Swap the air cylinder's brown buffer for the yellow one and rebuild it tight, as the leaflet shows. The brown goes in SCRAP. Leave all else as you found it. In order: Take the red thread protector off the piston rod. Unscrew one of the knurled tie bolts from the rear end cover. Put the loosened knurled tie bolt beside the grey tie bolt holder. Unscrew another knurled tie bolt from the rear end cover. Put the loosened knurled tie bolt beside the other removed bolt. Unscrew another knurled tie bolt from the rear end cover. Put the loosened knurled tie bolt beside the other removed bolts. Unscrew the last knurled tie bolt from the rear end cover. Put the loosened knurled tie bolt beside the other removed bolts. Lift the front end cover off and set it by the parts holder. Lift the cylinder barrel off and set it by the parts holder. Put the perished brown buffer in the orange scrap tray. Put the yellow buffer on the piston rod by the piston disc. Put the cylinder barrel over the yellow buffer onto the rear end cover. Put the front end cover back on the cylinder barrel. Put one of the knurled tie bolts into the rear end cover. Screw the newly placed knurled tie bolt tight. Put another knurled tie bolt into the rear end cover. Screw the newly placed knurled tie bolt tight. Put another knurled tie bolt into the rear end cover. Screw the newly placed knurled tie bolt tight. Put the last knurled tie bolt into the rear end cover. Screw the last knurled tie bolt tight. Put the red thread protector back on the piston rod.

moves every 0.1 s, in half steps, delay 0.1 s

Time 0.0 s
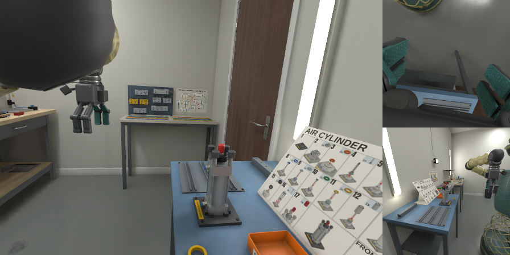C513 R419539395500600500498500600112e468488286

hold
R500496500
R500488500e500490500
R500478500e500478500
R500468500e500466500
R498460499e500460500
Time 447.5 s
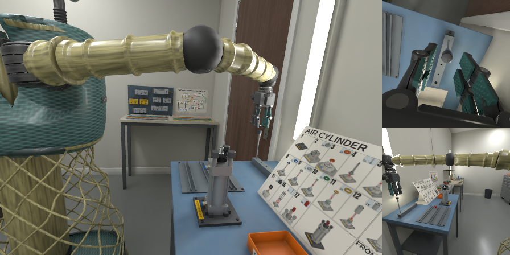C513 R587538459501600500599499513039e504476373

hold
R502512501500500500493
R502524501
R502530501
R502526501
R500518500
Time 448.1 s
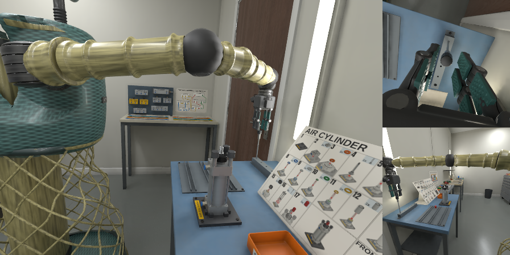C513 R588542459500600500599500513032e504479373

R500512500
hold
hold
R500500500500500500477
hold
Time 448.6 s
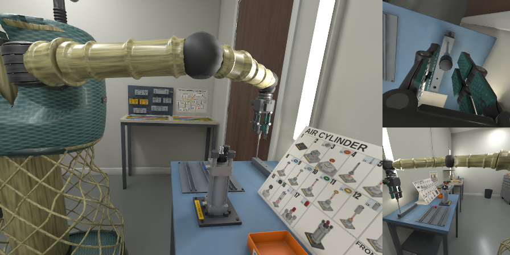C513 R588545458500600500599500513032e504480373

hold
hold
hold
hold
hold
hold
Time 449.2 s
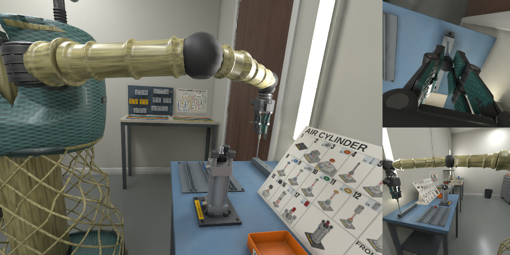C513 R588545459501600500599499513017e504480373

R499496502
R504488501
R510474503
R508452503
R496436502
R471438495e494476475
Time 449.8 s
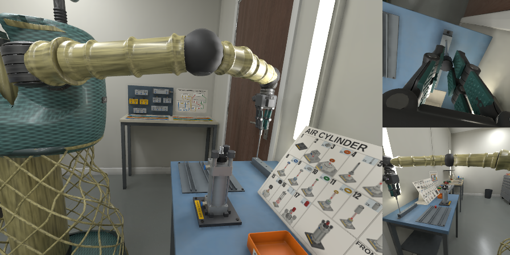C513 R589538459500600500599500513017e504478375

R448456492
R449478493
R462490496
R479498501
R492496501
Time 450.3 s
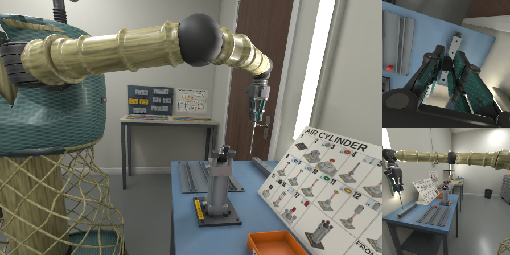C513 R579530458501600500599499513017e502473366

hold
hold
R500500500
hold
R498498499
R488490486500502500500
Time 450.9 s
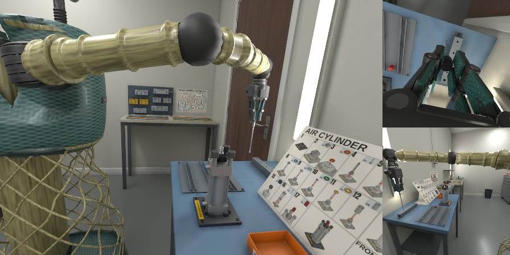C513 R578530457500600500599500513017e502472365

R476478469500506500500
R462464447500508500500
R452456432499510502500
R444452423500510503500
R442450421500512503500
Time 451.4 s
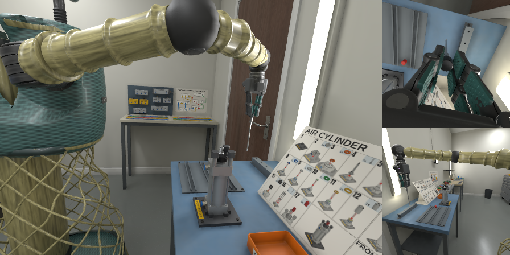C513 R568521443501600500600499505017e495467347

R442448421499512502500
R441448420499512502500
R441448420499512502500e454488420
R442448421500512503500
R442450421500512503500
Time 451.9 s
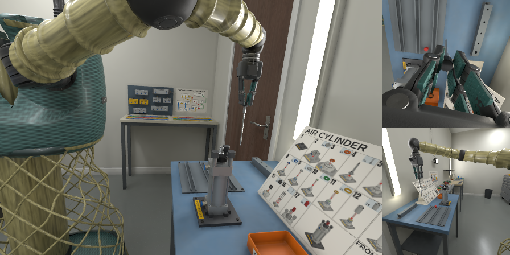C513 R553508423501600500600499495017e485463328

R442448421499512502500
R441448420499512502500
R442446421499512502500
R442448421499512502500
R442452419499510502500
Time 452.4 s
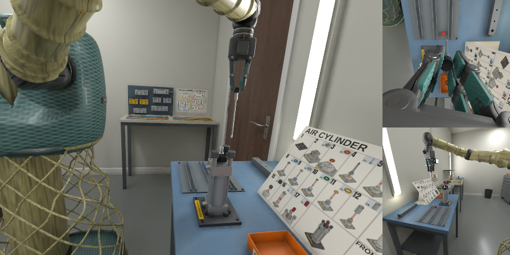C513 R537495401500600501599500483017e470459308

R440460417500508503500e439510439
R439468416500508503500e434518438
R437484415e430520440
R441500420e431528443
R460520448
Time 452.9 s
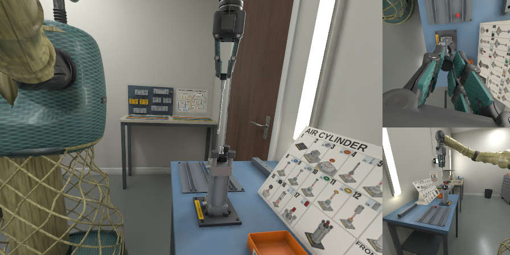C513 R521487379500600501597501477017e451462290

R483538476
R498534496
R500518503
R499506502
R497502500498500499500
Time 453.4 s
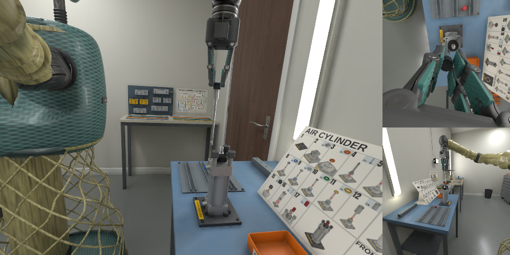C513 R517495374499600501597501477017e444467284

hold
hold
hold
hold
R499516502
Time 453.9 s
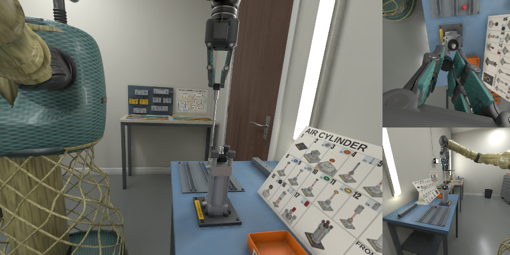C513 R517495373499600500597501477017e444468284

R499534502
R499538502
R499530502
R499522502
R499518502
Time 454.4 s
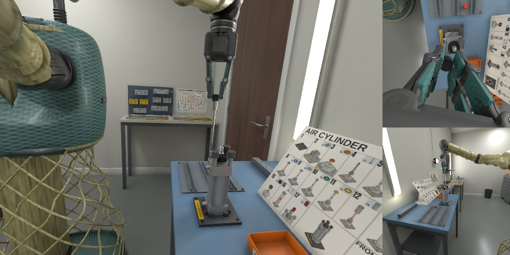C513 R517504373499600500597501477017e443470283

R499514502
R499512502
hold
hold
hold
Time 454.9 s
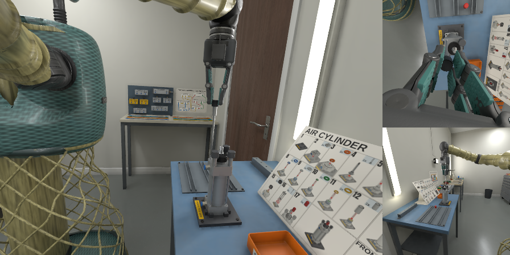C513 R517506373500600500597501477017e442471283

R499516502
R497536500
R497558500502500501500
R500574500e495530491
R500584500
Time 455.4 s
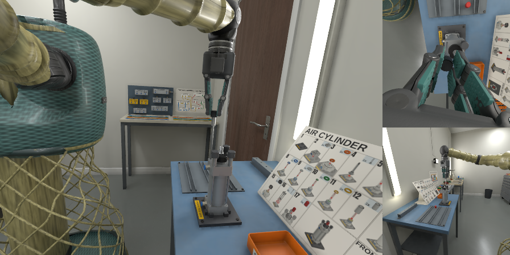C513 R517516373499600501597501477017e442473282

R499584502
R499566502
R499548502
R499532502
R499522502
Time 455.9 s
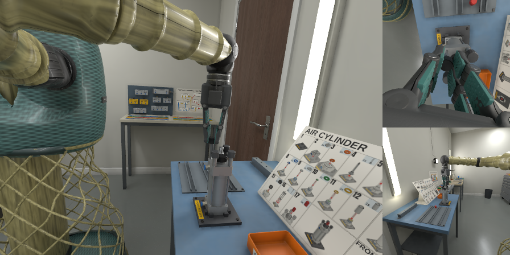C513 R517535373499600501597501477017e441479281

R499514502
R499512502
R499512502
R499512502
hold
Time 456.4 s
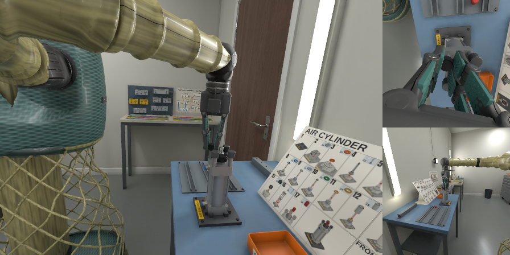C513 R517539373499600501597501477017e441480281

hold
R497502500500542500500
R497500500498584499500e497504498
R497500500498600499500
R498500499498598499500
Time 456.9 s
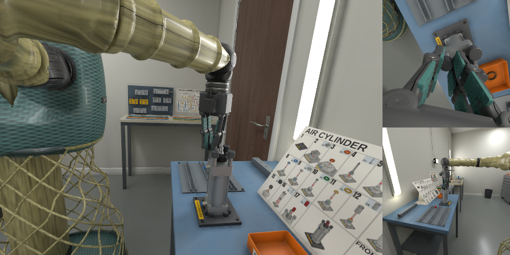C513 R517539373500600501581501441017e441481281

R500500500500572500500
R500500500498540499510
R497500500498516499509
hold
hold
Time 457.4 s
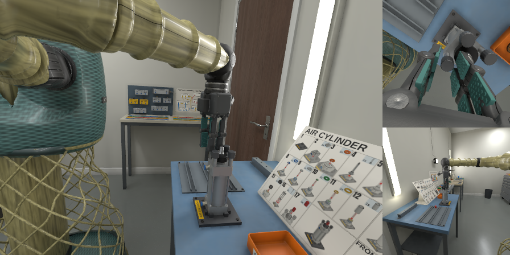C513 R516539373500600500546500411026e441480280

hold
R497498498500490500500
R489496494500476500500
R486496489500470500500
R484496485500470500500
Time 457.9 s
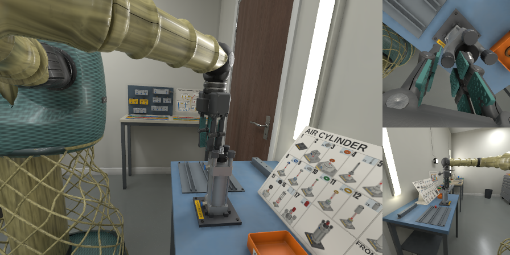C513 R515539372500600501556500417026e440480280

R487498490499478502500
R494500498499490502486
R499500502
hold
hold
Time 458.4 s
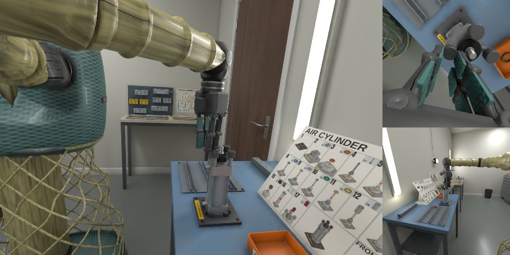C513 R513539370500600500566501425020e437481278

R498500503498502499500
R497500508498532499500e501506498
R494500511500572500490e503508500
R494500513500594500500
R498500516500598500500
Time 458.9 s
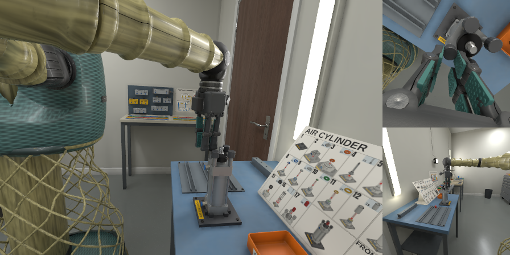C513 R512539372500600500536500407019e437481278

R500500516500598500500
R503500515500598500500
R504500514500598500500
R509500512500600500500
R511500511500602500500e514502508
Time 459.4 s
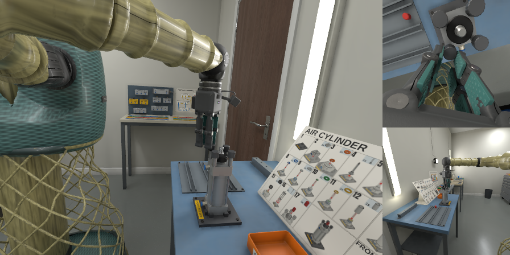C513 R513539376500600501446501416019e440480280

R513500510498602499500
R513500506497602500500
R515500504500602500500
R514500501500602500500
R514500498500602500500e509500507
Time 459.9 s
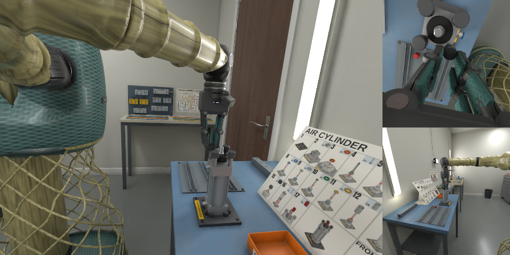C513 R516539378500600500400500496019e444478282

R510500497500574500500e506504505
R504500498500536500500
R500500500498514499500
R499500502498506499500e502484504
R500500503500504500500e498460503
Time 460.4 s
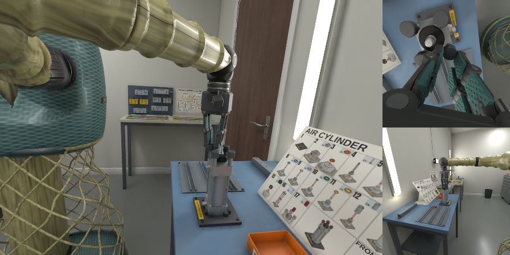C513 R519539378500600500409500542019e445478283

R500500500500506500500e497442508
R500500497500506500510e495450506
R500500497500504500506e494478501
Re499492502
R498498499
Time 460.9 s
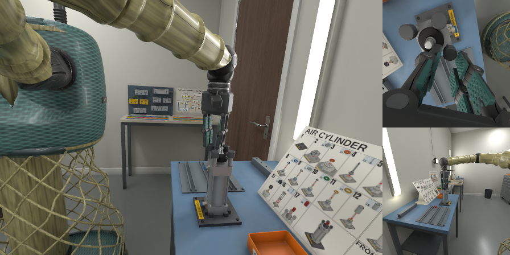C513 R519539377500600501411500546025e444468284

R495498503497474500500
R488498506497432500500
R485498506500404500500
R483498502502396501500e489512489
R484500498500398500500e489518489
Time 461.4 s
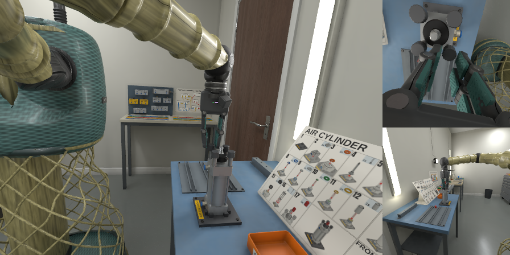C513 R516539378500600500400500493025e443467284

R487500494500400500500e487512490
R485500493500398500500
R486498492500398500500
R490500490500400500500
R494500488500402500500
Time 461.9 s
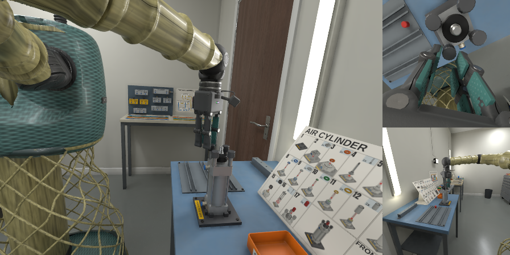C513 R512539376501600500448500414025e440470281

R498500486499402502500
R498498486499404502500e492510494
R500498487500402500500e491514493
R504500488500402500500
R506500489500420500500
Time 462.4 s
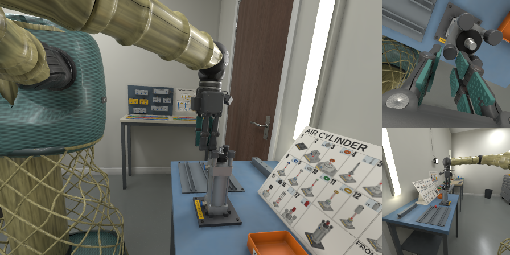C513 R512539372500600500538500407025e437473279

R505500494500450500500
R501498498500474500486
hold
hold
hold
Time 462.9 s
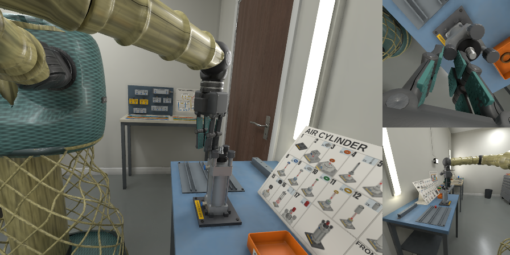C513 R513539370500600500567500425019e436473279

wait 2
R497500508500542500500
R494500513500582500500
R496500515500598500500
R498500516500598500500e508500503
R500500516500598500500
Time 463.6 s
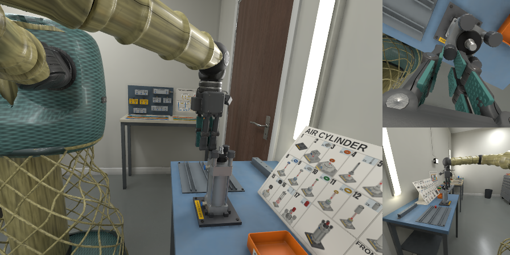C513 R512539372500600500524500403019e437472279

R503500515500598500500
R506500515500598500500
R510500513500600500500
R511500511500600500500
R513500510498602499500e514496508
